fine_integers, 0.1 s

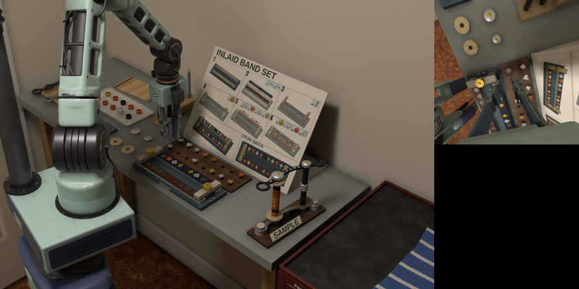R 391 252 76, 0 0 -100, 98 21 0, 26. Base. Camera -340 -1125 1093, 45 69 -56, 84 -54 0
39073,25199,7583,19750,24384,-2,2599,0,0,0

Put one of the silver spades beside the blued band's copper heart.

39729,26861,6094,19867,24294,23,2600,-4,4,0
